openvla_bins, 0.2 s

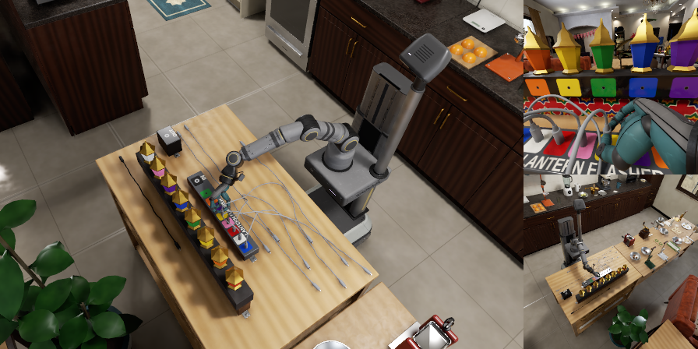R -157 151 1605, 23 96 14, -93 26 -27, 3, tips 16 27 90, 16 48 92, 5 38 53. Base. Camera 1444, 5 -60 -80

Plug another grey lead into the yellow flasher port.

128 129 129 128 128 128 0 128 128 128 128 128 128 128 128 128 128 128 128
